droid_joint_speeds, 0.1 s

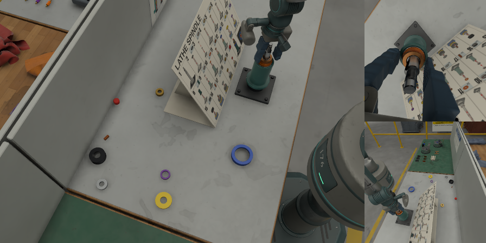R joints 57 42 114 17 23 5, 327 -404 191, 11 3 -99, 97 21 12, 56. Torso joints 344. Base. Camera 591 341 1116, 1 -46 -89, -100 -2 1

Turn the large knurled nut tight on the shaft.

[0.01, 0.00, 0.01, -0.10, 0.20, -1.99, 0.38, 0.000, 0.000, 0.000, 0.00]
